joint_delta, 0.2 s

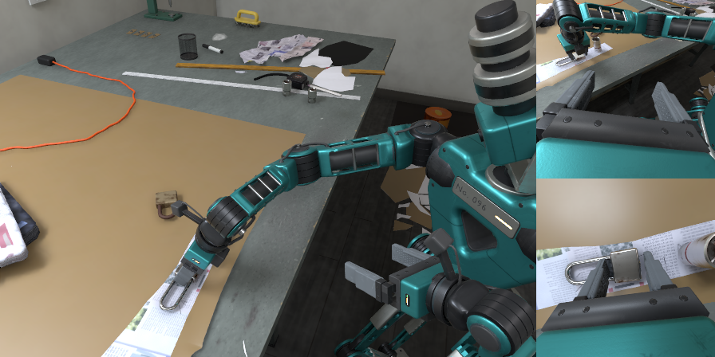R joints 80 20 -67 62 -137 97 76, 651 -218 22, 36 -33 -87, -68 -73 0, 57. L joints 50 26 -14 123 -88 85 -16, 386 46 199, 15 -91 -39, -99 -11 -12, 94. Torso joints 19. Camera 731 385 720, -32 -72 -61, -92 40 1

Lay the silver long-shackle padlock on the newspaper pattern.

R500499500498500499499506
